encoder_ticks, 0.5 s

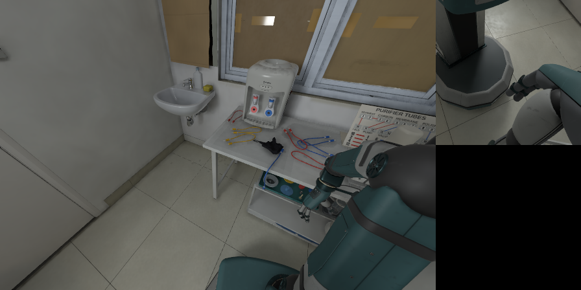R joints 23 18 118 63 -123, 359 -167 776, -16 -48 -86, -30 86 -42, 84, tips 15 -1 125, 21 96 126, 4 98 125. Torso joints 437. Base. Camera 22 190 1397, 73 15 -66, 20 -98 0
2311,2258,3393,2765,649,84,15,-1,125,21,96,126,4,98,125,437,0,0,2048

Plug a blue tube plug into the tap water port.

2149,2254,3556,2315,860,42,15,21,125,21,76,126,4,75,125,437,0,0,2048
